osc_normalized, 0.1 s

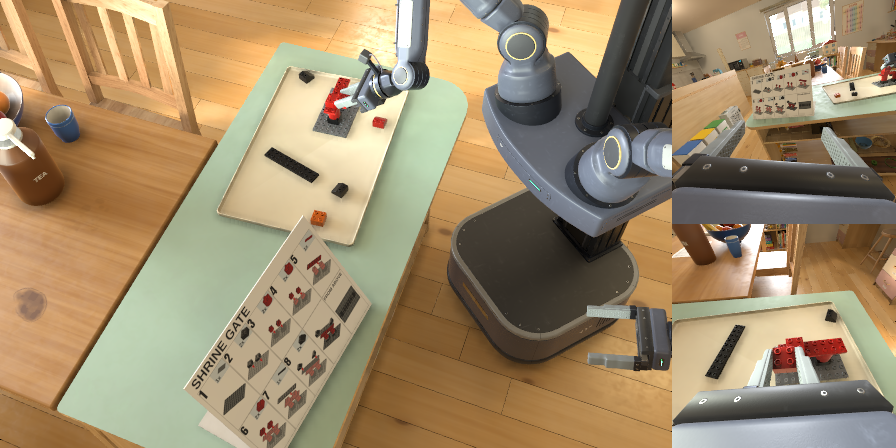R 455 -381 848, 53 -60 -60, -75 -66 1, 31. L 385 479 986, 78 -61 -16, -62 -71 -33, 110. Base. Camera 979 804 2220, -20 -52 -83, -89 46 -7

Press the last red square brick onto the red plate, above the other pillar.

[-0.053, -0.124, 0.012, 0.000, 0.001, 0.013, 1.00, 0.000, 0.000, 0.000, 0.000, 0.000, 0.000, -1.00, 0.000, 0.000, 0.000]
